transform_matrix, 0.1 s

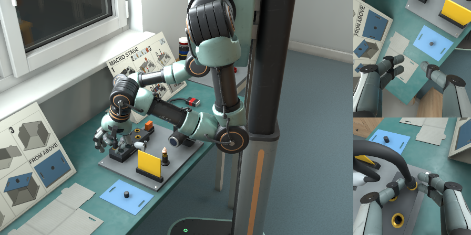R 421 -50 799, 4 72 -69, 100 -7 -1, 22, tips 0 -21 145, 12 18 146, -12 18 146. L 364 200 964, 29 -16 -94, -96 -1 -29, 30, tips 0 24 145, 12 -22 147, -12 -23 147. Base. Camera 66 1192 1744, 8 -83 -55, -100 -9 0
right matrix: 0.053 0.998 0.043 0.421 0.693 -0.068 0.718 -0.050 0.719 -0.008 -0.695 0.799; gripper: 0.022; thumb: 0.000 -0.021 0.145; index: 0.012 0.018 0.146; middle: -0.012 0.018 0.146
left matrix: -0.033 -0.957 0.289 0.364 -0.987 -0.014 -0.159 0.200 0.156 -0.290 -0.944 0.964; gripper: 0.030; thumb: 0.000 0.024 0.145; index: 0.012 -0.022 0.147; middle: -0.012 -0.023 0.147
base: 0.000 0.000 0.000

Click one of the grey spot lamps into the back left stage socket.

right matrix: 0.053 0.998 0.043 0.420 0.693 -0.068 0.718 -0.050 0.719 -0.008 -0.695 0.800; gripper: 0.025; index: 0.012 0.021 0.147; middle: -0.012 0.020 0.146
left matrix: -0.033 -0.957 0.289 0.364 -0.987 -0.014 -0.160 0.200 0.157 -0.290 -0.944 0.964; index: 0.012 -0.022 0.146
